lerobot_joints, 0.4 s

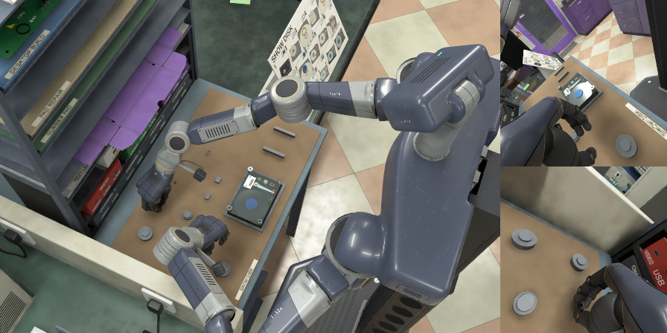R joints -16 70 -89 15 116 -46 -58, 611 132 905, 0 0 -100, 31 95 0, 6, tips 15 36 124, 24 57 126, 6 58 126, -10 40 61, -21 39 55. L joints 63 78 -103 92 114 -67 -80, 403 203 984, 0 0 -100, 18 98 0, 24, tips 15 -27 124, 24 -66 125, 7 -66 125, -10 -40 66, -21 -39 60. Torso joints 692. Base. Camera 129 654 2359, 18 -45 -88, -91 -42 3
{"right_j1.pos": -16.4, "right_j2.pos": 70.1, "right_j3.pos": -88.5, "right_j4.pos": 14.9, "right_j5.pos": 115.6, "right_j6.pos": -45.8, "right_j7.pos": -57.6, "right_grip.pos": 6, "right_thumb_x.pos": 14.6, "right_thumb_y.pos": 36.1, "right_thumb_z.pos": 124.5, "right_index_x.pos": 24.2, "right_index_y.pos": 57.0, "right_index_z.pos": 125.7, "right_middle_x.pos": 6.0, "right_middle_y.pos": 57.5, "right_middle_z.pos": 125.6, "right_ring_x.pos": -9.7, "right_ring_y.pos": 39.8, "right_ring_z.pos": 60.6, "right_little_x.pos": -21.3, "right_little_y.pos": 39.4, "right_little_z.pos": 55.1, "left_j1.pos": 63.1, "left_j2.pos": 77.7, "left_j3.pos": -103.1, "left_j4.pos": 92.0, "left_j5.pos": 114.1, "left_j6.pos": -67.4, "left_j7.pos": -80.2, "left_grip.pos": 25, "left_thumb_x.pos": 15.3, "left_thumb_y.pos": -27.3, "left_thumb_z.pos": 124.0, "left_index_x.pos": 24.3, "left_index_y.pos": -66.4, "left_index_z.pos": 125.2, "left_middle_x.pos": 6.6, "left_middle_y.pos": -66.2, "left_middle_z.pos": 124.7, "left_ring_x.pos": -9.8, "left_ring_y.pos": -40.2, "left_ring_z.pos": 66.0, "left_little_x.pos": -21.0, "left_little_y.pos": -38.9, "left_little_z.pos": 59.8, "t1.pos": 692.0, "forward.pos": 0.0, "left.pos": 0.0, "turn_left.pos": 0.0}

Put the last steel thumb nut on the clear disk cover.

{"right_j1.pos": -10.6, "right_j2.pos": 73.3, "right_j3.pos": -91.8, "right_j4.pos": 25.7, "right_j5.pos": 113.3, "right_j6.pos": -47.0, "right_j7.pos": -51.9, "right_grip.pos": 0, "right_thumb_x.pos": 15.4, "right_thumb_y.pos": 42.7, "right_thumb_z.pos": 122.5, "right_index_x.pos": 23.6, "right_index_y.pos": 53.8, "right_index_z.pos": 124.3, "right_middle_x.pos": 5.9, "right_middle_y.pos": 55.6, "right_middle_z.pos": 124.7, "right_ring_x.pos": -9.8, "right_ring_y.pos": 40.4, "right_ring_z.pos": 59.7, "right_little_x.pos": -21.2, "right_little_y.pos": 40.4, "right_little_z.pos": 53.4, "left_j1.pos": 63.1, "left_j2.pos": 77.7, "left_j3.pos": -103.1, "left_j4.pos": 92.0, "left_j5.pos": 114.1, "left_j6.pos": -67.4, "left_j7.pos": -80.2, "left_grip.pos": 25, "left_thumb_x.pos": 15.6, "left_thumb_y.pos": -26.7, "left_thumb_z.pos": 124.0, "left_index_x.pos": 24.2, "left_index_y.pos": -66.3, "left_index_z.pos": 125.2, "left_middle_x.pos": 6.3, "left_middle_y.pos": -66.7, "left_middle_z.pos": 124.7, "left_ring_x.pos": -9.9, "left_ring_y.pos": -40.3, "left_ring_z.pos": 65.2, "left_little_x.pos": -20.8, "left_little_y.pos": -38.8, "left_little_z.pos": 59.8, "t1.pos": 692.1, "forward.pos": 0.0, "left.pos": 0.2, "turn_left.pos": 0.0}
